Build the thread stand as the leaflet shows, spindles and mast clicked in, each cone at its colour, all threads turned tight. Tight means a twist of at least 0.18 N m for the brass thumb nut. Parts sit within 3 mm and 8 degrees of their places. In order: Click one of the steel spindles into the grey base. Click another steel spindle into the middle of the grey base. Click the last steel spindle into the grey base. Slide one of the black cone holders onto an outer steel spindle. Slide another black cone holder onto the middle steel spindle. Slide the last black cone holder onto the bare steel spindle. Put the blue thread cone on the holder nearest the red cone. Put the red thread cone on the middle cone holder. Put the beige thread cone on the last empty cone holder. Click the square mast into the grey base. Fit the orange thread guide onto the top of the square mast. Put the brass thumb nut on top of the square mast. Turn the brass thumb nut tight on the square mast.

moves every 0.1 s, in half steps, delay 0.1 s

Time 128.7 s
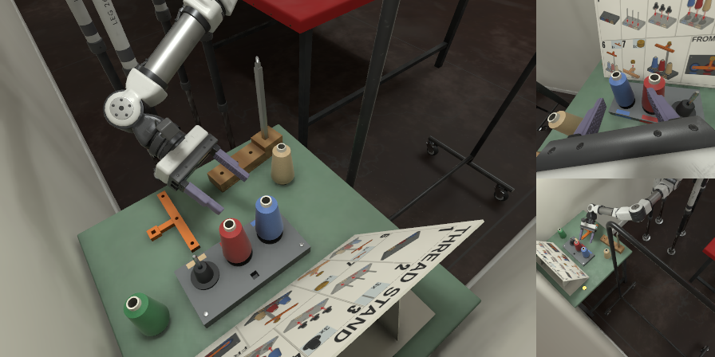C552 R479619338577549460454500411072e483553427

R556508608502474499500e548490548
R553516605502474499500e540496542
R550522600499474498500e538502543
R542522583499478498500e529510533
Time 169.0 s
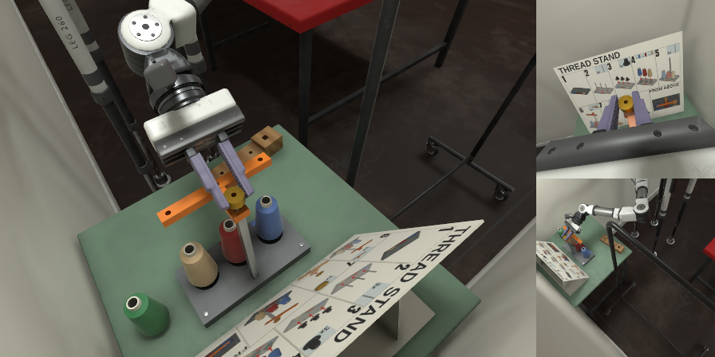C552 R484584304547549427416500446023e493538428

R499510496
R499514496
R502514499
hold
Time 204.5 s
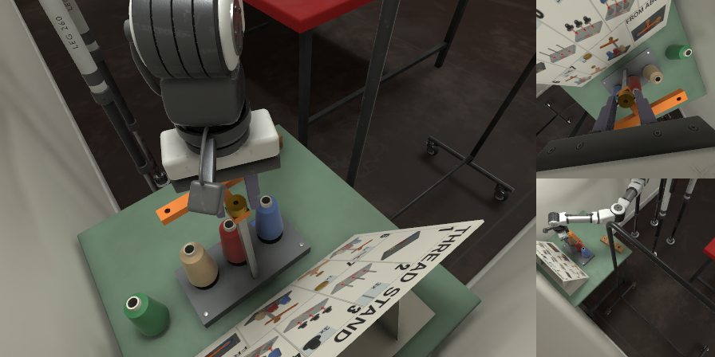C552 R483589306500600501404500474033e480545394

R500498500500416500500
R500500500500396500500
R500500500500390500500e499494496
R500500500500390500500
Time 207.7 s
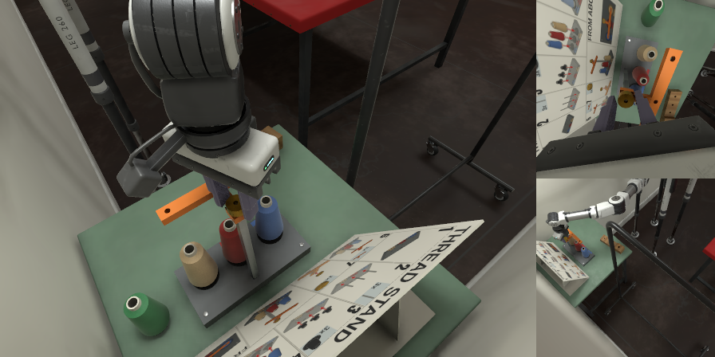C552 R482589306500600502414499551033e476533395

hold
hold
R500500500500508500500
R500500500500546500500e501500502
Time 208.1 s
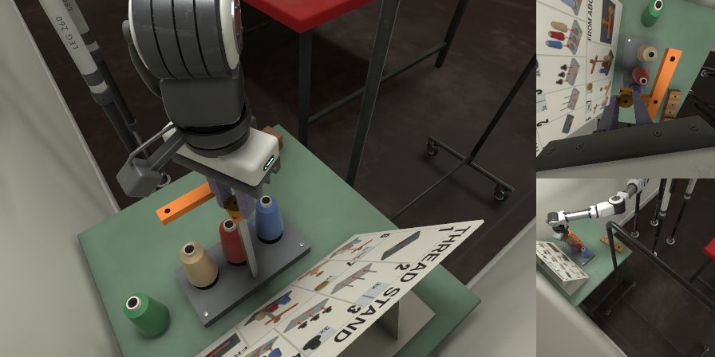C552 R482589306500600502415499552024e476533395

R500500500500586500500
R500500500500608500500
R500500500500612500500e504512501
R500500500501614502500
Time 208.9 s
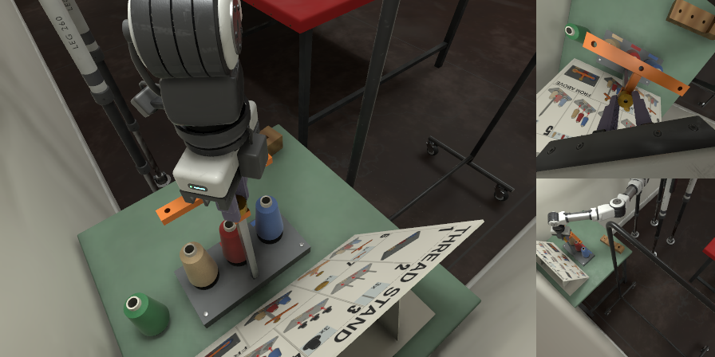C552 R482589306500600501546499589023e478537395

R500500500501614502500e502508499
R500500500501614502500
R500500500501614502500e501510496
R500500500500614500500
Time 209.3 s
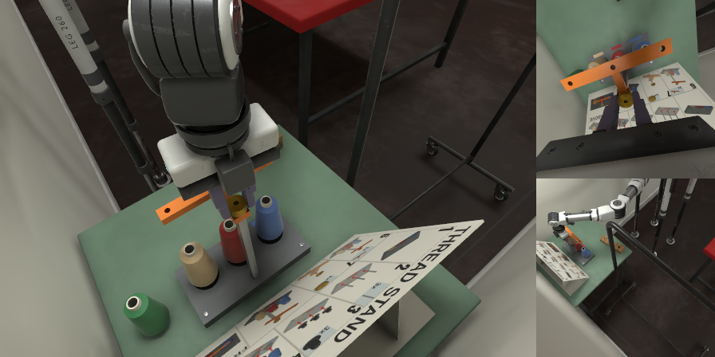C552 R482589306500600501598500518023e479539395

R500500500500614500500e501506497
R500500500501614502500
R500500500501614502500e500504500
R500500500501614502500
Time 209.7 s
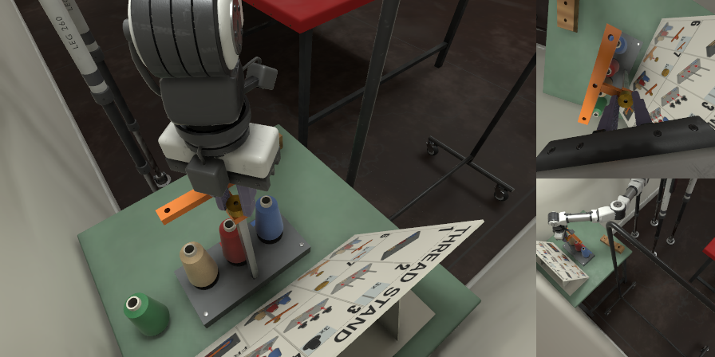C552 R483589306500600501587501451024e479541395

R500500500500616500500
R500502500500618500500e501508497
R500502500500618500500
R500502500500616500500
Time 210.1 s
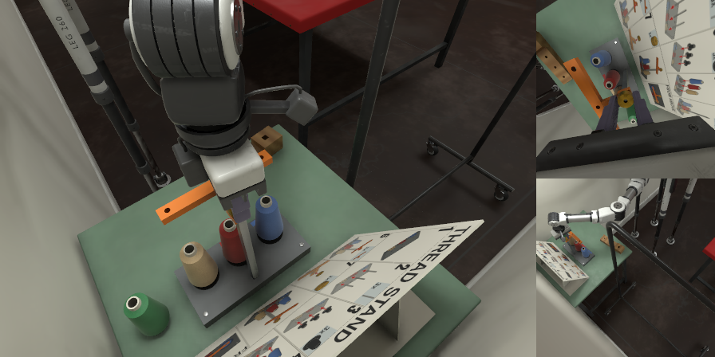C552 R483589306500600501524501403024e480543395

R500502500500608500500e501508497
R500502500501570502500
R500500500502530499500
hold
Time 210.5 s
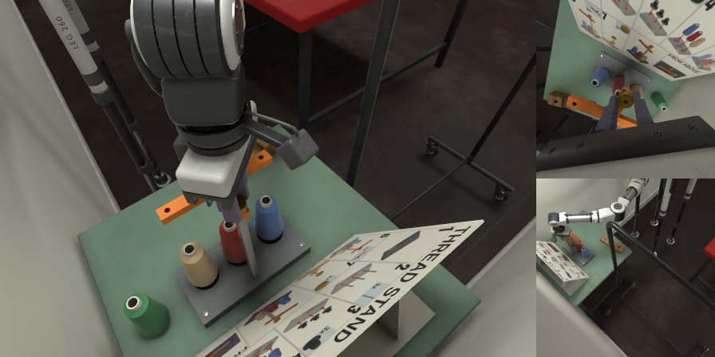C552 R483589306500600501474501404025e480544394

R500500500500502500500
R500500500500506500500
R500500500500528500500
R498500501500548500500e500498500
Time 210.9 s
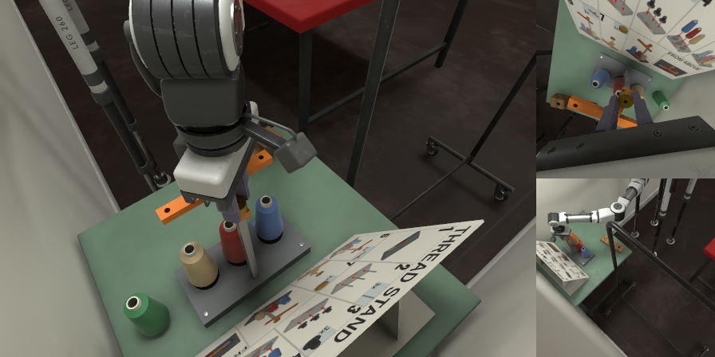C552 R483589306500600501466501406025e480544394

R500500500500538500500
R500500500500516500500
hold
hold
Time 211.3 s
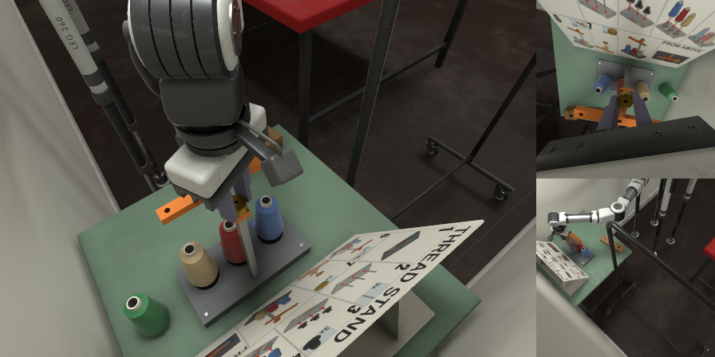C552 R483589306500600501450501413024e480544394

R500500500500526500500
R500500500501550502500
R500500500501542502500
R500500500500520500500
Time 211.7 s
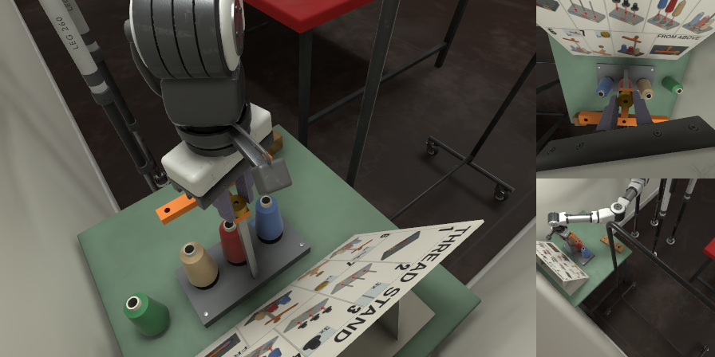C552 R483589306499600502433501426025e480545394

hold
hold
R500500500500502500511
hold
hold
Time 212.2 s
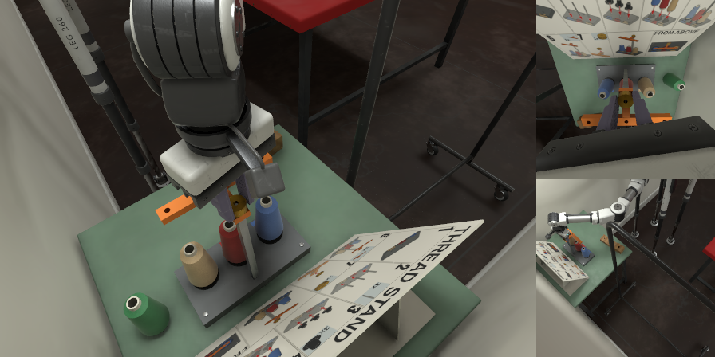C552 R483589306500600501431501427026e480545394

hold
hold
hold
R500490500
R500470500
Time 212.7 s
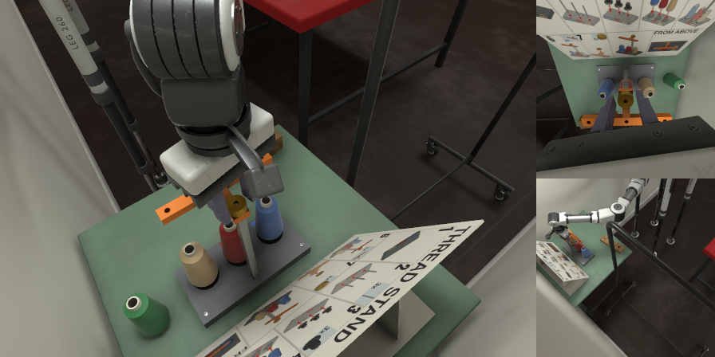C552 R483588306500600501431501428036e480545394

R499452503500500500534e492468500
R496440508
R488444523
R478456543
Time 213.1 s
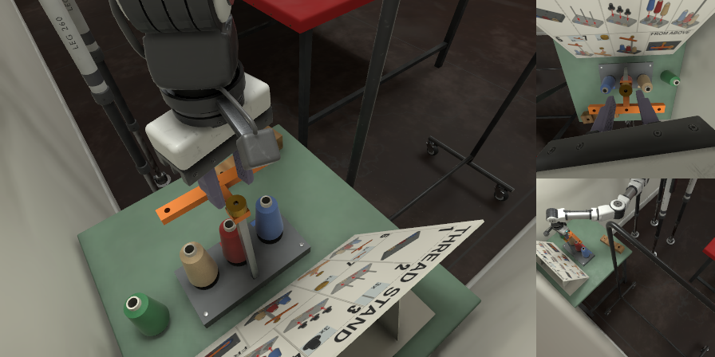C552 R481578308500600501431501428051e479538395

R467466563
R459470578e534480569
R456472581e530480570
R458476576e524482564
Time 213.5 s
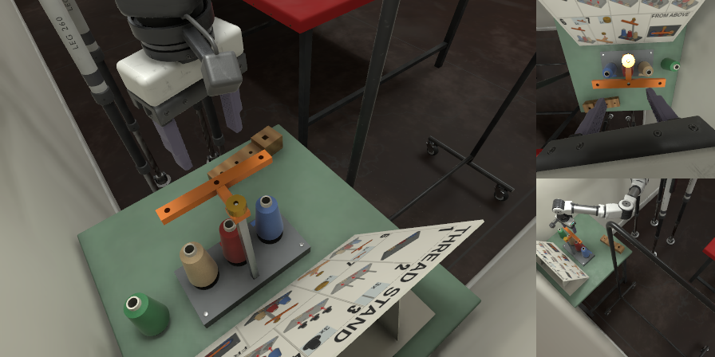C552 R474572322500600501431501428070e485534409

R466480561
R476486543
R485492526
R493498511
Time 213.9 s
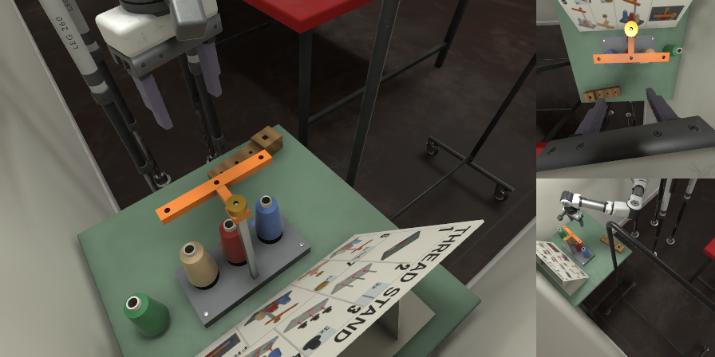C552 R469568332500600501431501428070e488533416

hold
hold
hold
hold
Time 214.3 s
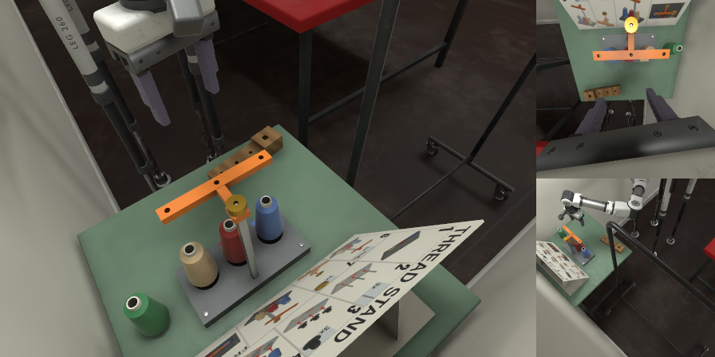C552 R469568332500600501431501428070e488533417

hold
hold
hold
hold
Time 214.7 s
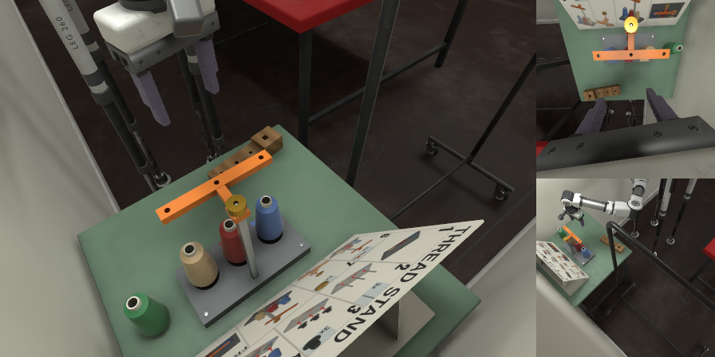C552 R469568332500600502431501428070e488533417

hold
hold
hold
hold
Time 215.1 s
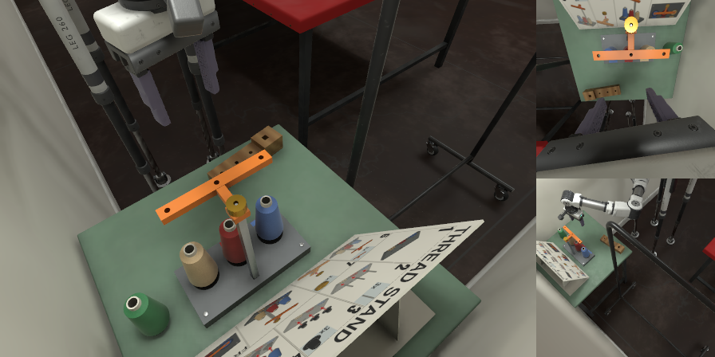C552 R469568332500600502431501428070e488533417

done
